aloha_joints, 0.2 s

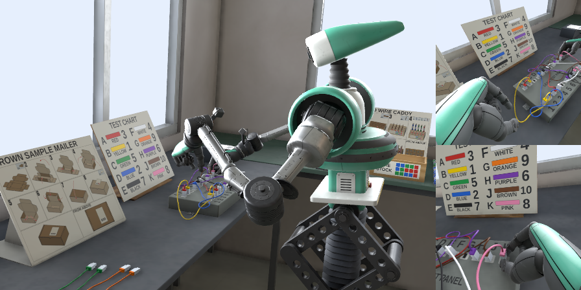R joints 58 73 -80 87 145 -21 -16, 535 -304 57, 7 72 -69, 99 -10 -1, 0, tips 16 38 123, 17 59 125, 6 45 63, -10 43 56, -22 42 51. L joints 25 50 -14 124 74 -72 27, 435 135 200, -17 -45 -87, -93 38 -1, 9, tips 15 -30 124, 15 -64 125, 6 -44 74, -10 -40 66, -21 -39 59. Torso joints 261. Base. Camera -196 1688 635, 33 -92 -21, -93 -35 6
[0.429, 0.874, -0.241, 2.162, 1.283, -1.258, 0.472, 0.09, 0.015, -0.030, 0.124, 0.015, -0.064, 0.125, 0.006, -0.044, 0.074, -0.010, -0.040, 0.066, -0.021, -0.039, 0.059, 1.011, 1.280, -1.397, 1.523, 2.529, -0.363, -0.277, 0.00, 0.016, 0.038, 0.123, 0.017, 0.059, 0.125, 0.006, 0.045, 0.063, -0.010, 0.043, 0.056, -0.022, 0.042, 0.051, 0.261, 0.000, 0.000, 0.000]

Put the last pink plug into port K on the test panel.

[0.439, 0.869, -0.247, 2.155, 1.281, -1.262, 0.472, 0.09, 0.015, -0.030, 0.124, 0.015, -0.064, 0.125, 0.006, -0.043, 0.074, -0.010, -0.040, 0.066, -0.021, -0.039, 0.059, 1.003, 1.262, -1.402, 1.507, 2.527, -0.360, -0.284, 0.01, 0.019, 0.065, 0.111, 0.021, 0.032, 0.112, 0.006, 0.045, 0.063, -0.010, 0.044, 0.056, -0.022, 0.042, 0.051, 0.260, 0.000, 0.000, 0.000]
